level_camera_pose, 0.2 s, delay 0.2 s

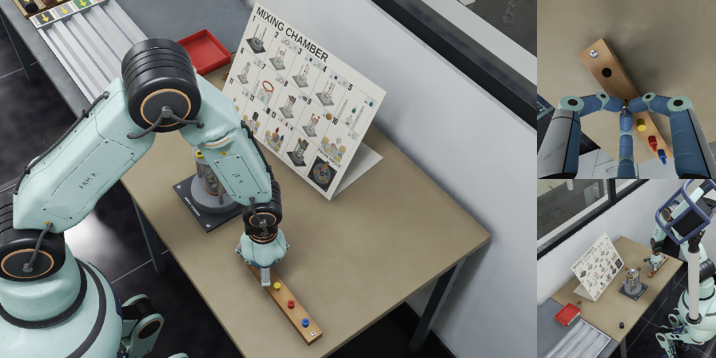R -24 1200 645, 0 100 0, 91 0 -42, 9, tips 0 -14 132, 10 6 132, -11 6 132. Base. Camera 1235, -1 81 59, 100 1 0
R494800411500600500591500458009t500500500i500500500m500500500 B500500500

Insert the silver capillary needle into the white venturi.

R492783415500600500591500458000t500501498i496498497m503498498
